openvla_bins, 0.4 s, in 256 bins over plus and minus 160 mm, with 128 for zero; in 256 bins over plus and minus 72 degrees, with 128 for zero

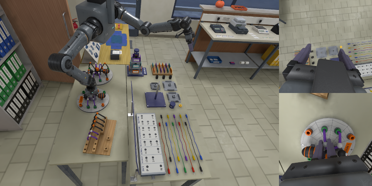R -407 51 1314, -9 68 73, -92 22 -32, 14. L 437 -395 1259, 42 66 62, -21 74 -64, 94. Base. Camera 1133, 8 -68 -73

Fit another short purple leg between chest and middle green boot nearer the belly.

127 133 134 128 128 128 0 128 128 128 128 128 128 255 128 128 128
